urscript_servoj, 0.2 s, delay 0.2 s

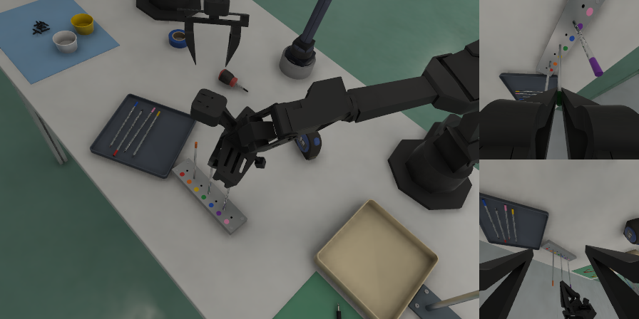R joints 62 3 104 -15 43 27, 311 -78 168, 40 37 -84, -68 74 0, 66. L joints 35 28 69 19 58 -42, 500 93 148, 18 -46 -87, 94 34 2, 4. Camera 785 295 713, -48 -25 -84, -63 77 14
servoj([1.0783, 0.0453, 1.8152, -0.2609, 0.7547, 0.4762]) # right
rq_move(1) # right
servoj([0.6127, 0.4937, 1.2078, 0.3234, 1.0208, -0.7249]) # left
rq_move(240) # left

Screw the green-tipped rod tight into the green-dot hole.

servoj([0.5385, 0.7359, 0.7882, 0.5056, 1.4923, -1.3479]) # left
rq_move(255) # left
